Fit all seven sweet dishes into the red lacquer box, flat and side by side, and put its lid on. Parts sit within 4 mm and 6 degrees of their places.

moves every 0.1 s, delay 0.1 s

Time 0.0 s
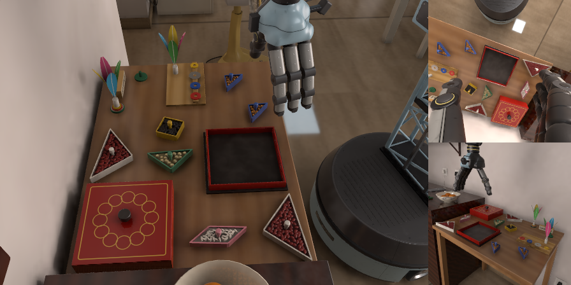C549 R532631411500600500535500406152t500408676i530590678m500590678r470590678e609490459

hold
Ri500503499r500503499
Ri500513494r500513494
Ri500520490r500520490
Ri500528483r500528483
Ri500522485r500522485
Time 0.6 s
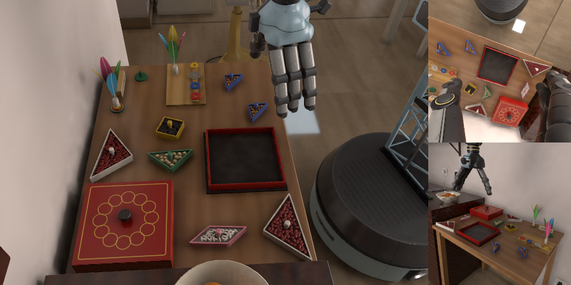C549 R532631411500600500535500406152t500408676i530606671m500590678r470606671e609490459

Ri500512491r500512491
Ri500506495r500506495
hold
hold
B505500500
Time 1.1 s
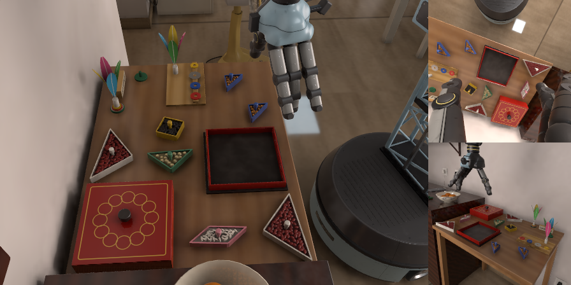C549 R532631411500600500535500406152t500407676i530623658m500590678r470623658e609490459

B518500500
B533500500
B542500500
B539500500
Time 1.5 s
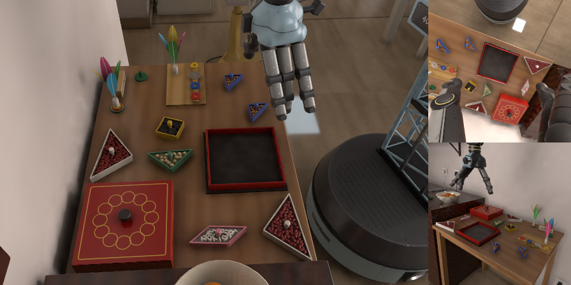C549 R527631409499600500535500406152t500407676i530623658m500590678r470623658e603490457

B527500500
hold
hold
hold
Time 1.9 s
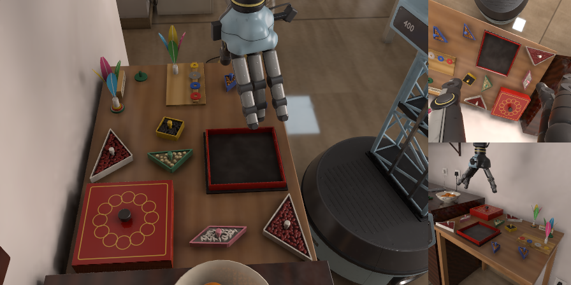C549 R515632405500600500535500406152t500407676i530623658m500590678r470623658e592490453

hold
hold
hold
R492505501500499500500t500501500m500499500
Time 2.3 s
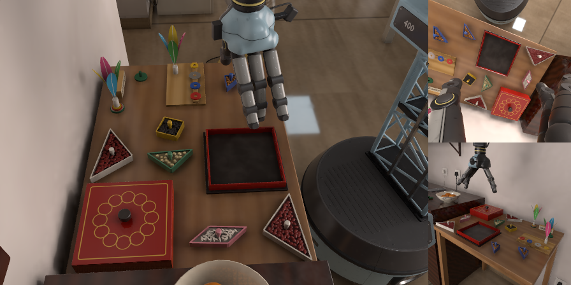C549 R516632405500600500535500406152t500407676i530623658m500590678r470623658e592490453

R481512502500497500500t500505500m500495500
R468520503500494500500t500508500m500492500
R459525503499491500500t500510500m500490500
R454528504499489500500t500510499m500490499
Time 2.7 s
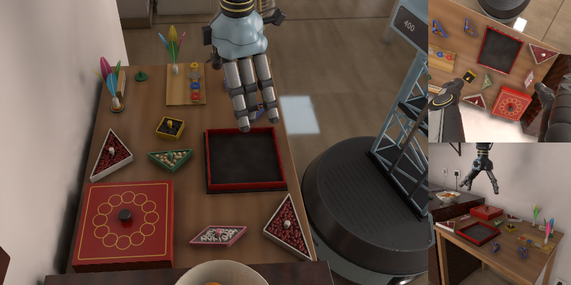C549 R509636406500600500538500408149t500412676i530623658m500585679r470623658e586494453

R451529504499488500500t500509499m500490499
R451529504499486500500t500507500m500490500
R452529504499485500500t500506500m500490500
R452530505499485501500t500507500m500489500
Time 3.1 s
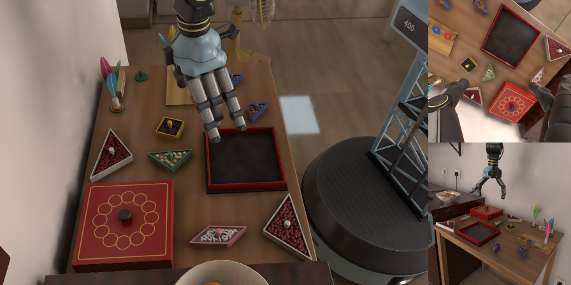C549 R490647407502600499553498415125t500423676i530623658m500572678r470623658e568508455

R451529505499485501500t500507500m500489500
R451529504499484501500t500508500m500489500
R451529504499484501500t500508499m500489500
R452529504499485501500t500508500m500489500
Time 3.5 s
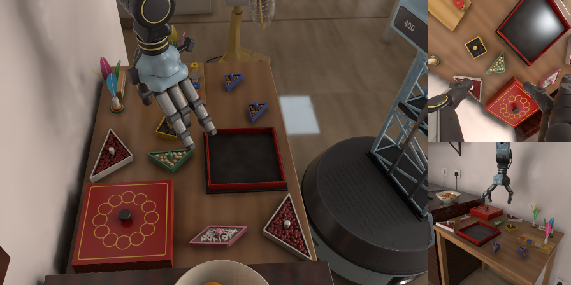C549 R471659409503600498571497429104t500431676i530623658m500559678r470623658e553526458

R452529504500486501500t500509500m500488500
R452530503500487500500t500509500m500488500
R453531502499488500500t500510500m500488500
R457529503499490501500t500509500m500488500
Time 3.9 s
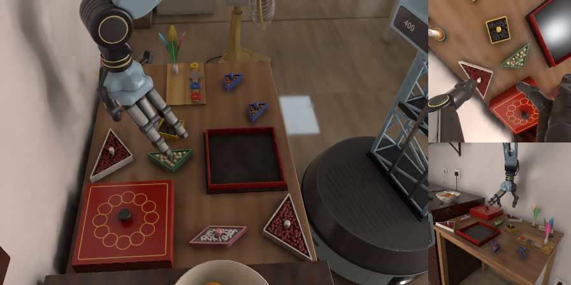C549 R449672411505600498585495447078t500442676i530623658m500543678r470623658e538554456

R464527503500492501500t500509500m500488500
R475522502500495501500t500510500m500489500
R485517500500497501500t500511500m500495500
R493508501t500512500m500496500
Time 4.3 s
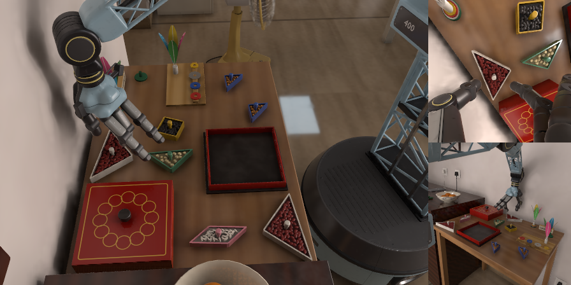C549 R437682412506600498589494455057t500451676i530623658m500531678r470623658e533570453

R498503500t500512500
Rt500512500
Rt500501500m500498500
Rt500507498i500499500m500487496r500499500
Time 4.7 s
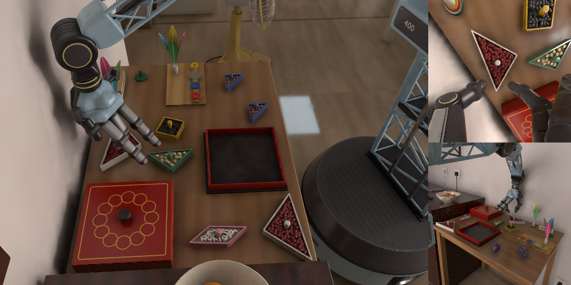C549 R435684412505600498590495456040t500464676i530623658m500527678r470623658e532573452

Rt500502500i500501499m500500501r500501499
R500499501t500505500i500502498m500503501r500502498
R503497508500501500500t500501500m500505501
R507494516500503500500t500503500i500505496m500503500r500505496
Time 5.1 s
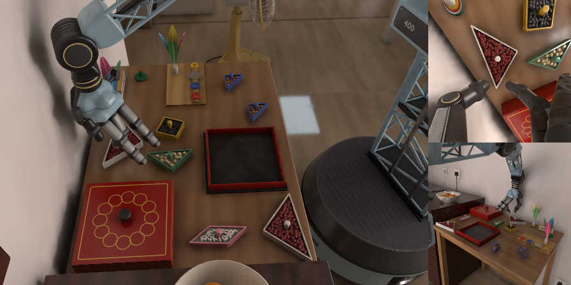C549 R435684412504600498590495456033t500468676i530621660m500524678r470621660e532573452

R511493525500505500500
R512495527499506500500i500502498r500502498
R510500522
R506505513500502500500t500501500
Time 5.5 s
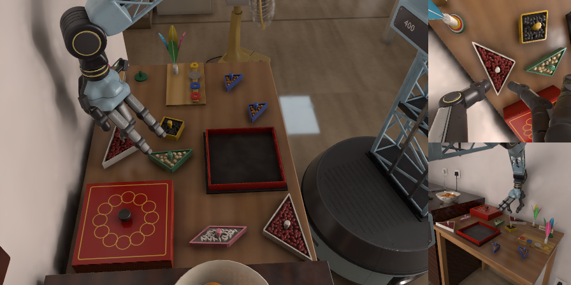C549 R438682420504600497587495451033t500470676i530625657m500526678r470625657e534565459

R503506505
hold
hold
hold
